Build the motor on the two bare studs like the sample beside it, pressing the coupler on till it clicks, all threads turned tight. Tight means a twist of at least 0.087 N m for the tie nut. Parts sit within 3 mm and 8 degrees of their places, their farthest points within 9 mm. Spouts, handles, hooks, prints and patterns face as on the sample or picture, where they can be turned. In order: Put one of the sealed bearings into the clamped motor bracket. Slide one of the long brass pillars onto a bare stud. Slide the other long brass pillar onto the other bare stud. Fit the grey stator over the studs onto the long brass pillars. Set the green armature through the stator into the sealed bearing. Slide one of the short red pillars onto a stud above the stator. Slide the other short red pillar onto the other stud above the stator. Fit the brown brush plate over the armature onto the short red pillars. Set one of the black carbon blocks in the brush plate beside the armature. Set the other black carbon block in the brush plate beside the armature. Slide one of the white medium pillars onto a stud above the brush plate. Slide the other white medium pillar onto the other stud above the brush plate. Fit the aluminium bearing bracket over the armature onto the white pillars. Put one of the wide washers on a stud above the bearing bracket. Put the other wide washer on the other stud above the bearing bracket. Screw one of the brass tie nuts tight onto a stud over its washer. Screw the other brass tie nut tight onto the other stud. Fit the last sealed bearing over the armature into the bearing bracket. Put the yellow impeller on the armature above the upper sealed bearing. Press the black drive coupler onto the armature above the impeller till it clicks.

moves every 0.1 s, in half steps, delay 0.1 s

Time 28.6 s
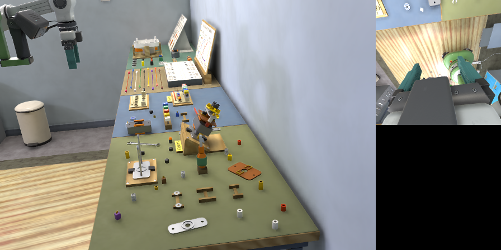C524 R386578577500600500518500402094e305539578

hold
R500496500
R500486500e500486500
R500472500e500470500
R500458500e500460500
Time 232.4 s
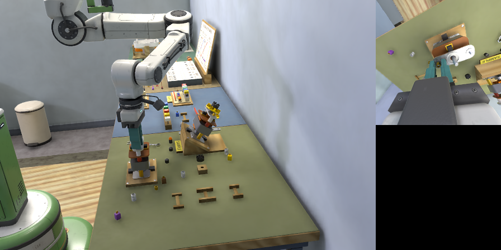C524 R454624488500600500500500600016e489546560

R500500500500390500500
R498500499500392500500e499518504
R498500499498392499500
R499500502500392500500e497522508
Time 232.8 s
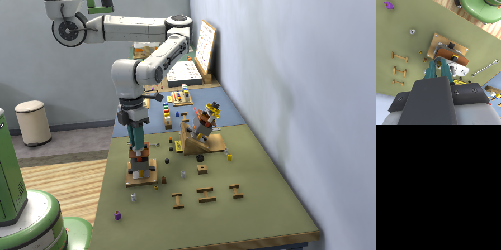C524 R454624488500600500427500569016e489550561

R499498502500392500500
R500498500500392500500e497520503
R500500500500392500500
R500500500500392500500
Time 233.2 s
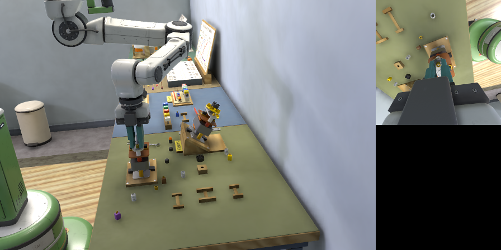C524 R454624488500600500400500495016e488555563

R500500500500392500500e494528504
R498500499500392500500
R500500500500392500500e494526504
R500500500500392500500
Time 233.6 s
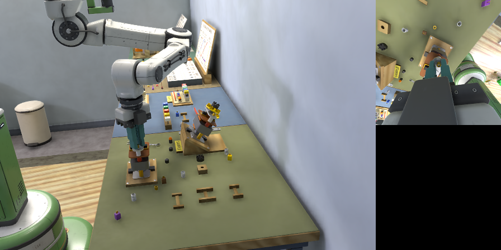C524 R454624488500600500434500425016e487561564

R500498500500392500500e492528504
R498500499498392499500
R500500500500392500500e490532503
R500500500500398500500
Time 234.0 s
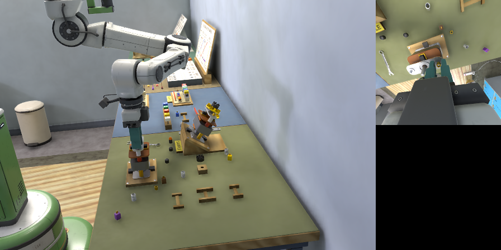C524 R453624488500600500509500400016e485568565

R500500500500436500500
R498498499500476500500
R500498500
R500500500500502500484
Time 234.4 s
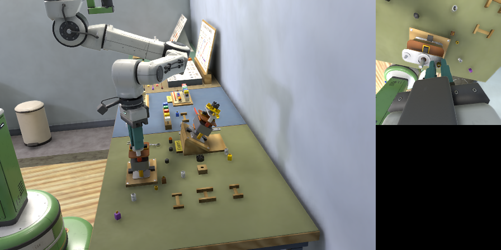C524 R454624488500600500555500416016e484572565

hold
hold
hold
hold
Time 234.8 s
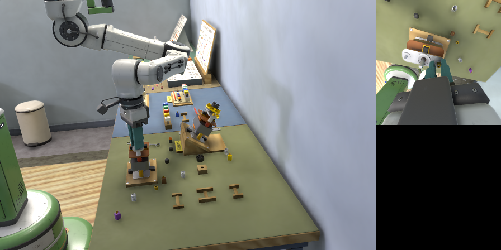C524 R454624488500600500554500416012e484572565

hold
R500500500500506500500
R498500499500544500500e507480498
R498500499500584500500
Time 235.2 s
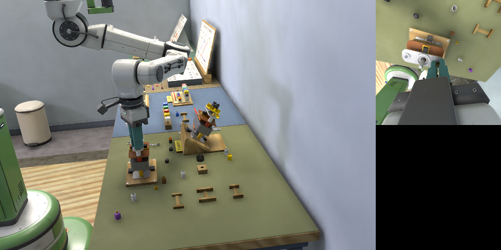C524 R454624488500600500553500415009e484572565

R500500500500604500500
R499500502500608500500e510462495
R499500502501608498500
R499500502501608498500
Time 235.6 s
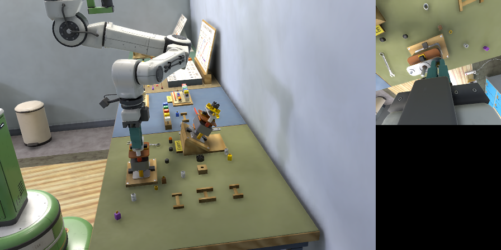C524 R454624488500600500485500401009e486565565

R499500502502608501500e507470494
R499500502502608501500
R499500502503608499500e507468492
R499500502501608498500
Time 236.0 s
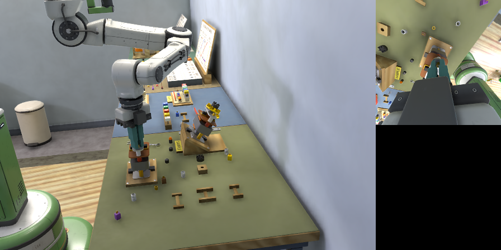C524 R454624488500600499419499442009e488559564

R499500502501610498500
R499500502501610498500e503472491
R499500502503608499500
R499500502503608499500
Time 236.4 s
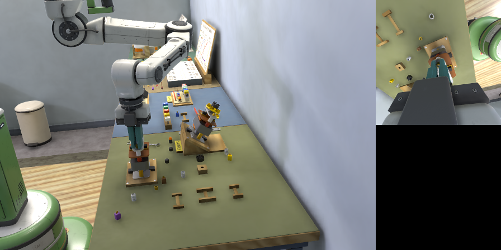C524 R454624488500600499402500519009e489553562

R499500502500608500500e502476494
R499500502500608500500
R499500502501608498500
R499500502501608498500e501480492
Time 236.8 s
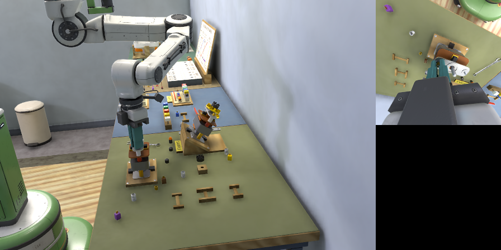C524 R453624488500600500445500584009e489548561

R500500500500608500500
R500500500500610500500e501480496
R500500500500610500500
R500500500501608498500
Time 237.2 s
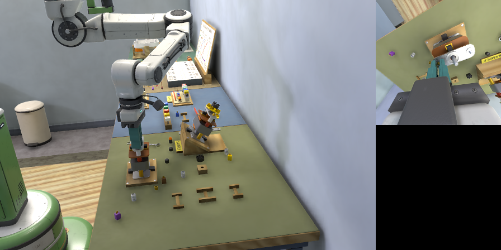C524 R453624488500600500523500597009e489544560

R500500500501608498500e501482492
R500500500500608500500
R500500500502608501500
R500500500500600500510e499484491
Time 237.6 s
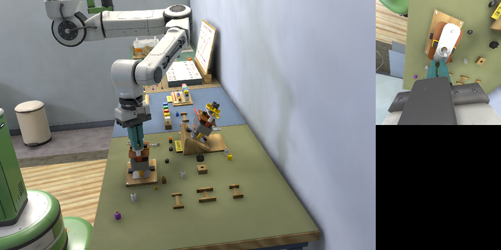C524 R454624488500600500586500551009e489541559

R500500500500564500507
hold
hold
R500498500500500500500
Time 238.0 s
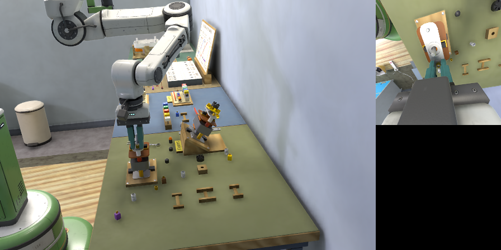C524 R454625488500600500600500505019e489539558

hold
hold
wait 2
R500500500500462500500
R500500500500422500500
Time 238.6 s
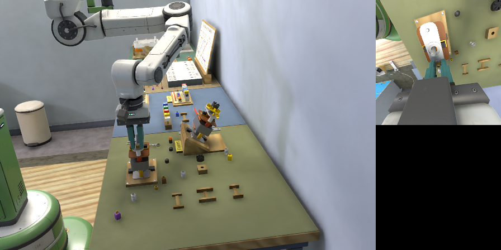C524 R454624488500600500600500505016e489539558

R500500500500406500500e500512500
R498500499500406500500
R498498499500406500500
R500498500500406500500e500508504
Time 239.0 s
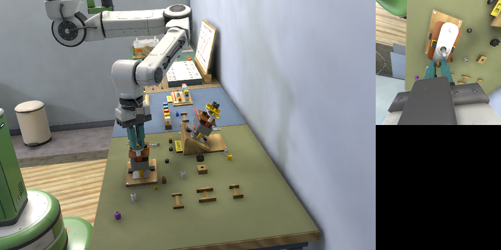C524 R454625488500600500578500563016e489541559

R500500500500408500500
R499500502501408498500
R499500502501406498500
R500500500500406500500e500516506
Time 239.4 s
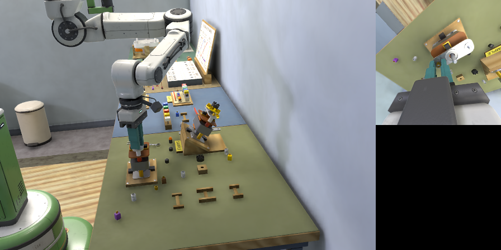C524 R454624488500600500520500598016e489544560

R500500500500406500500
R500500500500412500500e499510502
R498498499500444500500
R500498500
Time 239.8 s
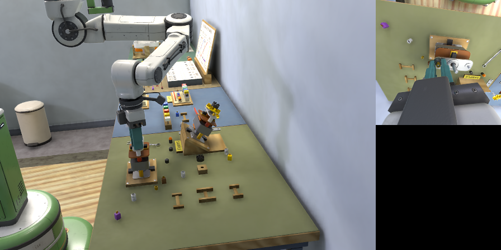C524 R454625489500600500453500588016e489548561

hold
R500500500500500500484
hold
hold
hold
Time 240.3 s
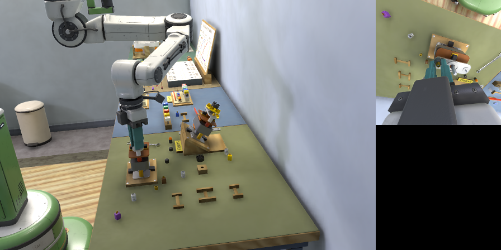C524 R454624488500600500445500584016e489548561

hold
hold
hold
hold
R500500500500506500500
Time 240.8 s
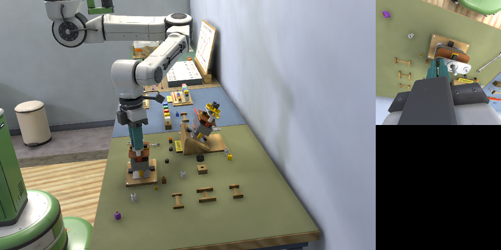C524 R454624488500600500445500584009e489548561

R500500500500536500500
R500500500500568500500
R500500500500584500500e501482496
R499500502500586500500
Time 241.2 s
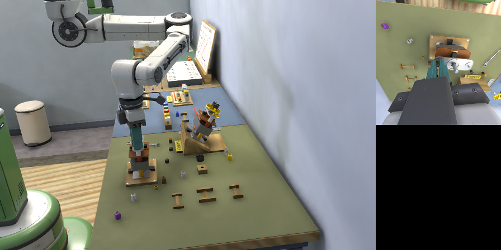C524 R454624488500600500469500595009e489547560

R499500502500588500500
R499500502500588500500
R499500502500586500500e500486496
R499500502500580500500
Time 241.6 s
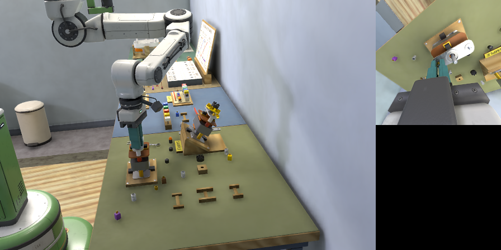C524 R454624488500600500533500594009e489544560

R499500502500550500500
R499500502500518500500
hold
hold
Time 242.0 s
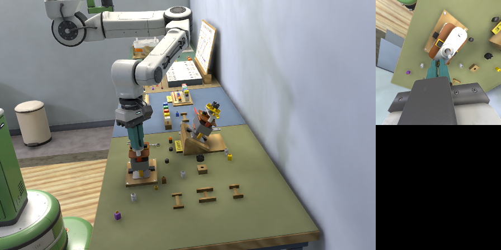C524 R454624488500600499566500575009e489542559

R499500502502544501500e502490494
R499500502502582501500
R499500502501562498500
R499500502501524498500
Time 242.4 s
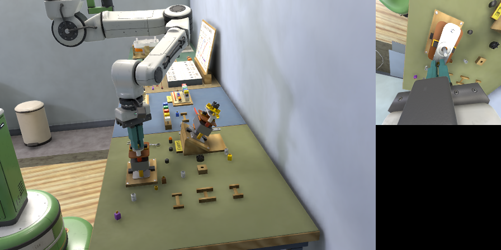C524 R454624488500600500585500553009e489541559

hold
hold
R499500502502544501500e500492494
R499500502502582501500
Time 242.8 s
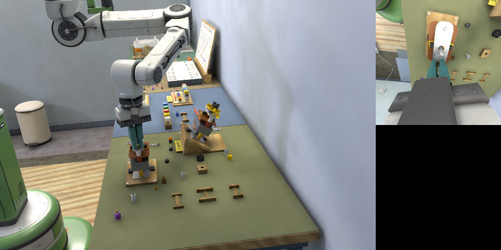C524 R454624488500600500590500543009e489541558

R499500502500562500500
R499500502500524500500
hold
hold
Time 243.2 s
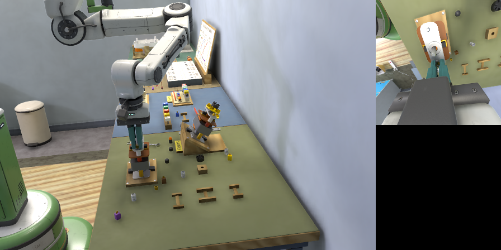C524 R454625488500600499600500505009e489539558

R499500502502500501510
R499500502502500501507
hold
hold
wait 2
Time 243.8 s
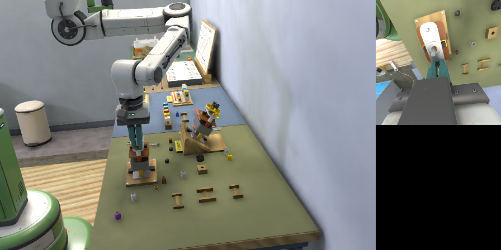C524 R454625488500600500600500505009e489539558

hold
hold
R501498498500494500500
R501498498500462500500
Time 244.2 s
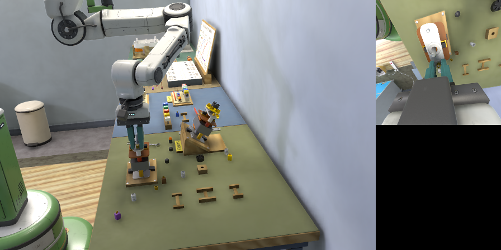C524 R454625489500600500600500505016e489539558

R500500500500426500500
R499500502500408500500e499514504
R500500500501406498500
R500498500499406497500e499508502
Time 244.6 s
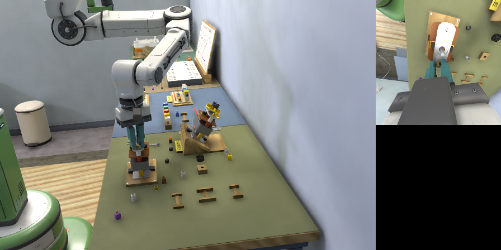C524 R454625489500600500583500556016e489542559

R498498499498406499500
R498500499500406500500
R500502500500408500500e499514502
R500500500500408500500
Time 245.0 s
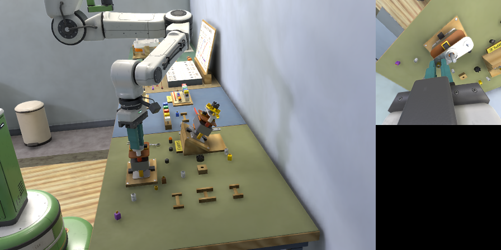C524 R453625488500600500528500596016e489545560

R500498500500406500500
R500498500500406500500
R500500500500412500500e499512504
R498500499500444500500
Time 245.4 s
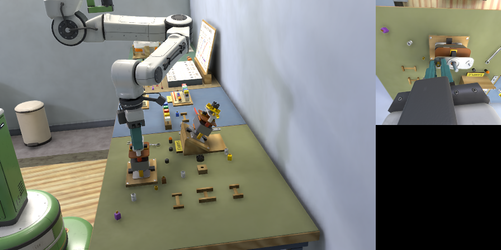C524 R454624488500600500460500592016e489549561

hold
hold
R500498500500500500484
hold
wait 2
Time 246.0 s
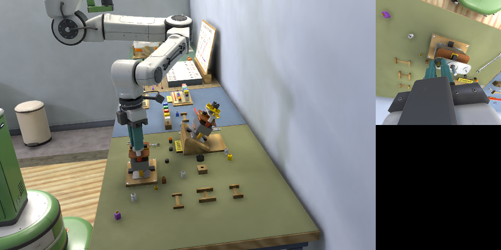C524 R453624488500600500445500584016e489549561

R500500500
hold
R500500500500508500500
R500500500500546500500
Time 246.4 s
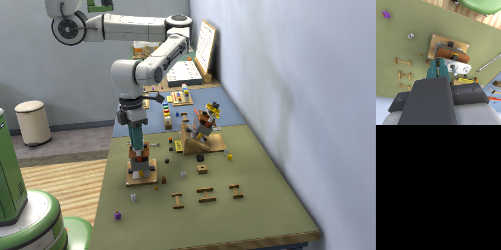C524 R454624488500600500445500584009e489549561

R499500502500578500500
R499500502500560500500
R500500500500526500500
hold
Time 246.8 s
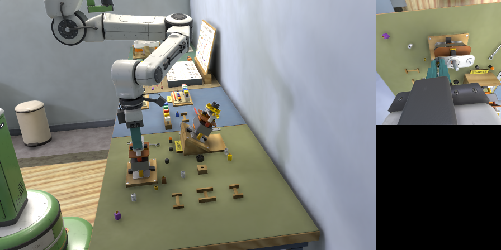C524 R454624488500600500480500598009e489548561

hold
R499500502500546500500e501484496
R499500502500582500500
R499500502500562500500
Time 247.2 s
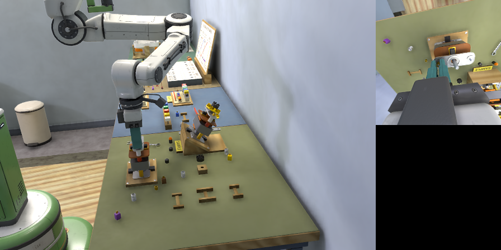C524 R454624488500600500495500600010e489547561

R499500502500524500500
hold
hold
R499500502500500500510
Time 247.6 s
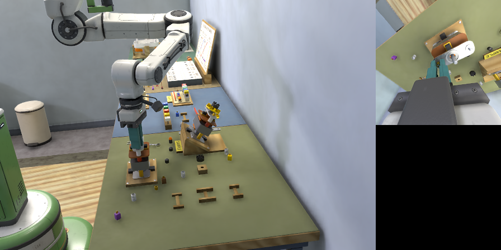C524 R454624488500600500523500597010e489545560

R499500502500500500506
hold
hold
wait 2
R501498498
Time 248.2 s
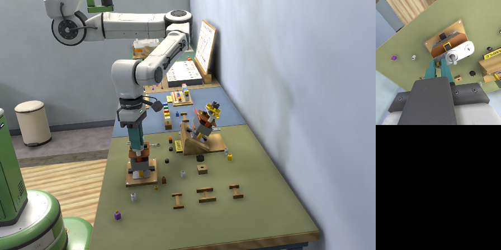C524 R454625489500600500523500597016e489545560

R501488498
R500476500
R501464496500492500500
R507462492500484500500
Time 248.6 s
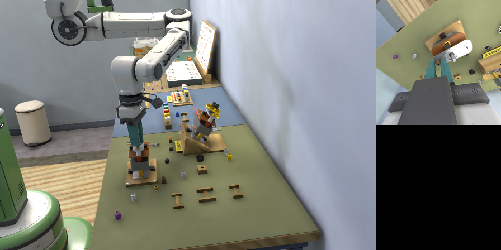C524 R454621488500600500522500598016e489544561

R512476485500476500500
R515494482500468500500e503496486
R518508479500464500500
R520516480500464500500
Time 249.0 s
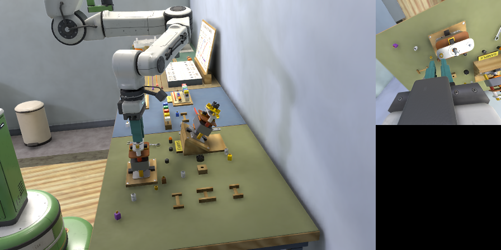C524 R456617485500600500502500600016e489542559

R518522481500466500500
R516524480500466500500
R516530480500464500500
R518534479500464500500e498522482
